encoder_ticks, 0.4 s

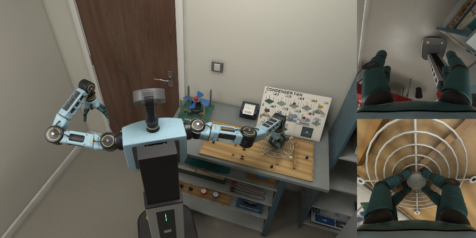R joints 111 114 -115 57 -101 76 19, 122 -787 36, -7 -13 -99, -29 95 -10, 20, tips 18 -18 130, 19 18 130, -19 18 130, -19 -18 130. L joints 126 80 -92 121 -66 115 -43, 339 321 314, 0 0 -100, 0 -100 0, 112, tips 19 66 131, 19 -66 131, -19 -66 131, -19 66 131. Torso joints 734. Base. Camera -994 19 1457, 72 -11 -69, -18 -98 -4
3309,3350,735,2692,896,2916,2265,20,18,-18,130,19,18,130,-19,18,130,-19,-18,130,3478,2955,1006,3424,1300,3355,1553,112,19,66,131,19,-66,131,-19,-66,131,-19,66,131,734,0,0,2048

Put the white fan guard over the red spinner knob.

3288,3356,780,2708,886,2942,2267,5,18,-16,129,19,12,128,-19,12,128,-19,-11,128,3478,2956,1006,3424,1300,3355,1553,112,19,66,131,19,-66,131,-19,-66,131,-19,66,131,734,0,0,2048
